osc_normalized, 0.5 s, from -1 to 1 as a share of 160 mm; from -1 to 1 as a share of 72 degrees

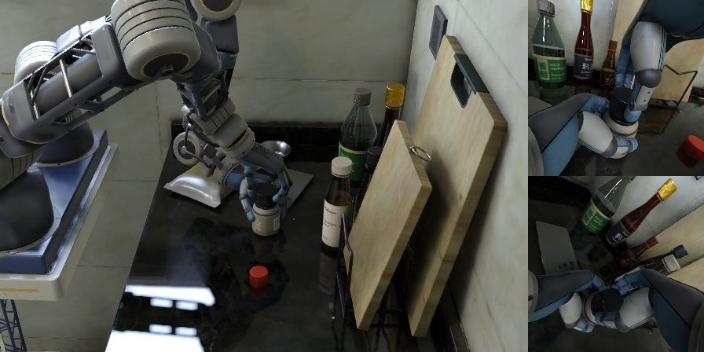R 628 57 96, 0 0 -100, 100 8 0, 37, tips 14 13 105, 18 63 105, 4 63 106, -11 55 102. L 629 54 45, 28 -83 -49, -95 -30 -2, 45, tips 13 -11 104, 18 -67 105, 3 -69 105, -10 -68 102. Camera 654 -1010 807, -2 84 -54, 100 3 1

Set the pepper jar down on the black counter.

[0.010, -0.008, -0.009, -0.002, -0.001, -0.663, 0.45, 0.000, 0.000, 0.000, 0.000, 0.000, 0.000, 0.000, 0.000, 0.000, 0.000, 0.000, 0.000, 0.000, 0.000, 0.000, 0.000, 0.000, 0.000, 0.26, 0.000, 0.000, 0.000, 0.000, 0.000, 0.000, 0.000, 0.000, 0.000, 0.000, 0.000, 0.000]
